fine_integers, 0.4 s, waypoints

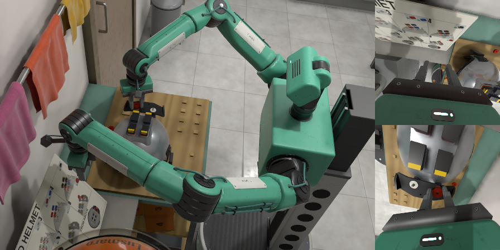R 629 -43 251, -1 1 -100, 89 46 0, 26. L 704 317 312, 0 0 -100, 4 -100 0, 45. Base. Camera 388 966 1350, 3 -66 -75, -98 -15 10
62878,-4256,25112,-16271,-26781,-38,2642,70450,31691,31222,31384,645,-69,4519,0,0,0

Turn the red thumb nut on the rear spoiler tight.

62898,-4189,25120,-16406,-26692,-21,4142,70452,31682,31214,31389,645,-71,4519,3,-8,-2
